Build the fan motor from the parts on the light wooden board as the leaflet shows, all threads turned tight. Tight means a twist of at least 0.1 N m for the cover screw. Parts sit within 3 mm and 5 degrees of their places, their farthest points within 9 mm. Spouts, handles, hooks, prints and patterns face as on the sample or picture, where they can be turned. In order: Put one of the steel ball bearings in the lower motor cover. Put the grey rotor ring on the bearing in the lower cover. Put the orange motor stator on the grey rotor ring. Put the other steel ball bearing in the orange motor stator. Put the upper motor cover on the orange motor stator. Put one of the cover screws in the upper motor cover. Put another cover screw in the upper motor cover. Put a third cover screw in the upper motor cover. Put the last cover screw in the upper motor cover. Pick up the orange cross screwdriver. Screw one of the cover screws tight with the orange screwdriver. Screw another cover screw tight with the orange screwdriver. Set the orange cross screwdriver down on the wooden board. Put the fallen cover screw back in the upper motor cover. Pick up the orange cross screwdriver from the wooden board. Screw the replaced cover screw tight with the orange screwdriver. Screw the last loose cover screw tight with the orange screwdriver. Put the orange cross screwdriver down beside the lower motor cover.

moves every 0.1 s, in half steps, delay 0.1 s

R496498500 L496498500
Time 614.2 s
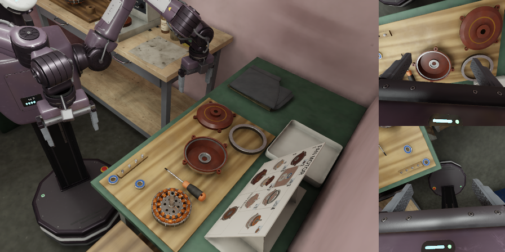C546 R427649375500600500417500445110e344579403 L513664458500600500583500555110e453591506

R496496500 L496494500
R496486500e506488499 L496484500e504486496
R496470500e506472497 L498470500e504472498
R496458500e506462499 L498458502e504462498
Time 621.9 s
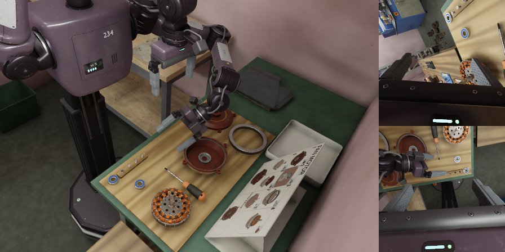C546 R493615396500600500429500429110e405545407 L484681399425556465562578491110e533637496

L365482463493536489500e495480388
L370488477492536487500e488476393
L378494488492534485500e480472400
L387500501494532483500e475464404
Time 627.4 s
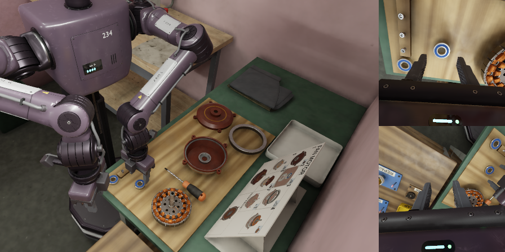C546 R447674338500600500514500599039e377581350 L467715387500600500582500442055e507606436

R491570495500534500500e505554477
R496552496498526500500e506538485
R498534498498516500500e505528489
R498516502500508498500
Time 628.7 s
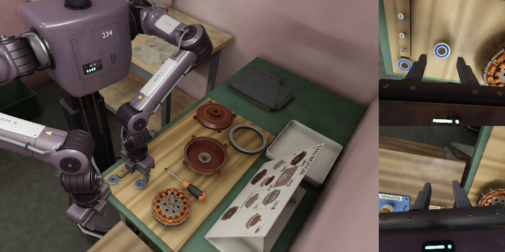C546 R445693335500600500543499590039e377595344 L467716387500600500582500442055e507606436

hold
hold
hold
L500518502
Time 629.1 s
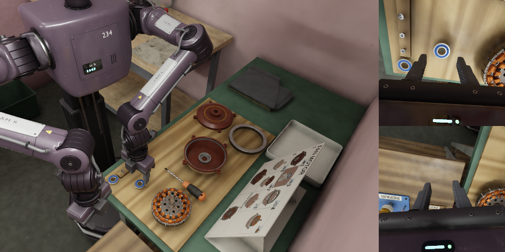C546 R445692335500600500543499590039e377594344 L467715387500600500582500442055e507606436

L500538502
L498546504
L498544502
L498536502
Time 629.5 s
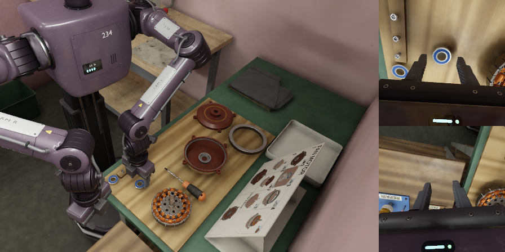C546 R445692335500600500543499590039e377594344 L467724387500600500582500442055e506610435

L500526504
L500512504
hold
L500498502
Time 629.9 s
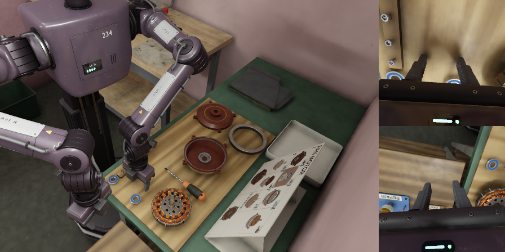C546 R445692335500600500543499590039e377594344 L467729387500600500582500442055e505615434

hold
L500496502
L500482502e500486500
L500468502e504476504
L500456504e505472505
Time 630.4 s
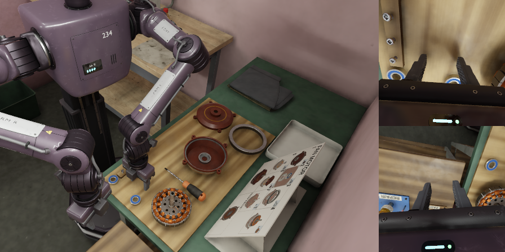C546 R445692335500600500543499590039e377595344 L467725387500600500582500442055e505612435

L498448504e503468506
L500456504
L500470504
L500484502
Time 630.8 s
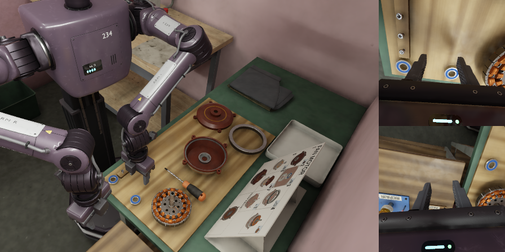C546 R445692336500600500543499590039e377595344 L467716387500600500582500442055e507606436

L500494502500498500500
hold
hold
L496500484500494500500
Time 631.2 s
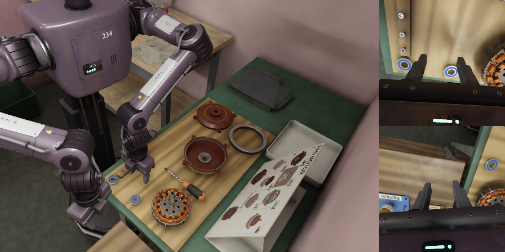C546 R445692335500600500543499590039e377595344 L467715387500600500582500443055e507606436

L494498462500488500500
L492498447500484500500
L491498439500482500500
L492498451500484500500
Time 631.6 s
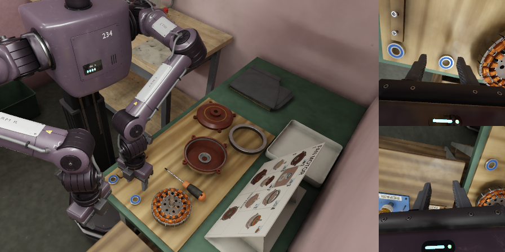C546 R445692335500600500543499590039e377595344 L466715376500600500588500453055e500609431

L494498466498488500500
L498498486498494500500
hold
L500498504
